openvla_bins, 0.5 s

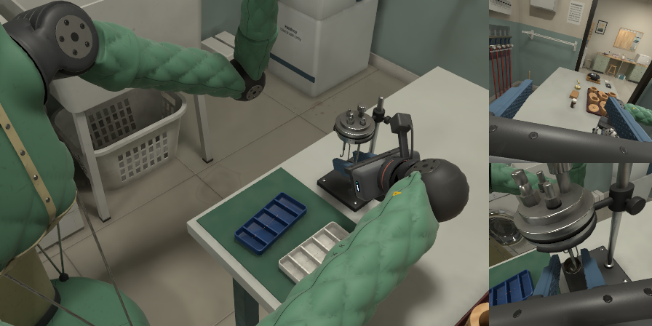R 182 -3 902, -38 -20 90, 90 -32 31, 31. L 202 -407 876, 77 48 -43, -64 54 -55, 110. Camera 698, -2 -73 -68

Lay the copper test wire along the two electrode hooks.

143 148 97 119 143 135 72 128 128 128 128 128 128 255
